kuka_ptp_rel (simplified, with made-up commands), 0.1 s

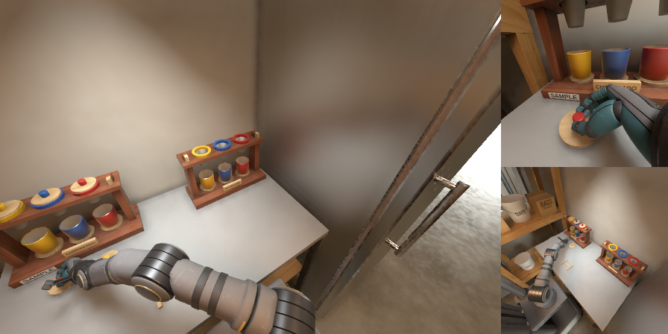R joints -40 71 4 57 27 -9 34, 572 490 28, 9 76 -64, 99 -11 1, 15, tips 12 25 104, 20 52 105, 6 53 105. Torso joints 586. Base. Camera 12 113 710, 66 -43 -62, -54 -84 0

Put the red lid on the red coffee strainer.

PTP_REL {A1 0.82, A2 -2.81, A3 0.70, A4 2.92, A5 -0.60, A6 -0.09, A7 -0.06}
GRIP(0.1)
